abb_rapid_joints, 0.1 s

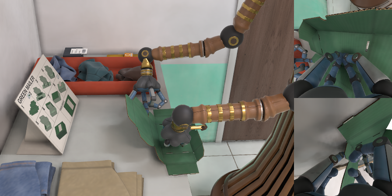R joints 7 16 1 64 40 -86 -116, 646 -134 37, 2 64 -77, -24 75 62, 15, tips 0 0 179, 34 0 132, 0 34 132, -34 0 132. L joints -23 3 20 82 32 -83 -44, 553 56 22, 1 -55 -84, -73 57 -38, 0, tips 0 6 178, 10 -2 180, 1 -11 181, -9 -3 179. Torso joints 589. Base. Camera 779 1220 976, -8 -84 -53, -100 8 2
T_ROB_R: MoveAbsJ [7.1,16.2,0.7,63.7,39.5,-86.1,-116.5], vmax, fine, tool0;
T_ROB_R: g_MoveTo 14.5;
T_ROB_R: Set_thumb [0.0,0.0,178.7];
T_ROB_R: Set_index [34.1,0.1,132.2];
T_ROB_R: Set_middle [-0.1,34.2,132.1];
T_ROB_R: Set_ring [-34.3,-0.2,131.7];
T_ROB_L: MoveAbsJ [-22.9,2.8,20.3,81.7,32.4,-83.2,-44.2], vmax, fine, tool0;
T_ROB_L: g_MoveTo 0.0;
T_ROB_L: Set_thumb [0.0,5.8,177.9];
T_ROB_L: Set_index [9.8,-2.2,179.6];
T_ROB_L: Set_middle [0.8,-11.2,181.0];
T_ROB_L: Set_ring [-8.8,-3.2,179.1];
Set_torso [588.6];
Set_base [0.0,0.0,0.0];

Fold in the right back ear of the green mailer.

T_ROB_R: MoveAbsJ [6.5,10.7,2.1,71.7,40.8,-83.5,-109.8], vmax, fine, tool0;
T_ROB_R: g_MoveTo 14.4;
T_ROB_R: Set_thumb [0.0,0.1,178.6];
T_ROB_R: Set_index [33.9,0.3,131.8];
T_ROB_R: Set_middle [0.0,33.9,131.8];
T_ROB_R: Set_ring [-34.7,-0.2,132.0];
T_ROB_L: MoveAbsJ [-23.0,2.9,20.2,80.2,32.0,-82.2,-44.4], vmax, fine, tool0;
T_ROB_L: g_MoveTo 0.6;
T_ROB_L: Set_thumb [0.0,-21.3,157.8];
T_ROB_L: Set_index [-32.4,0.1,144.6];
T_ROB_L: Set_middle [0.3,33.9,143.6];
T_ROB_L: Set_ring [32.8,-0.3,144.4];
Set_torso [587.7];
Set_base [0.0,0.1,0.0];
